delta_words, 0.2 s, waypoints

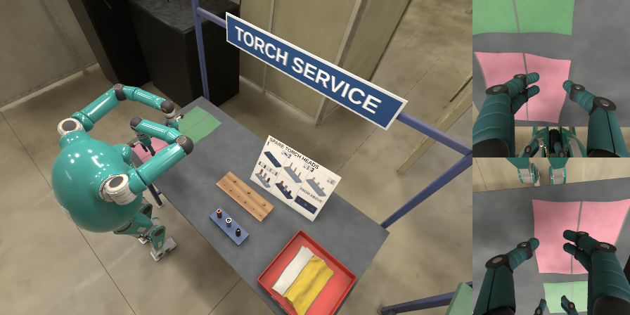R -502 1198 894, 0 100 0, -69 0 73, 37, tips 0 -28 146, 12 26 147, -12 27 147. L -369 1199 1016, 0 100 -1, 69 -1 -73, 37, tips 0 27 146, 12 -26 147, -12 -26 147. Base. Camera 2166, 0 82 58, 100 0 0

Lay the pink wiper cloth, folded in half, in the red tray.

R left 22 down 16 away 14 cw 1 open 1t500500500i500500500m500500500 L left 19 down 16 away 13 cw 1 open 1t500500500i500500500m500500500 B500500500
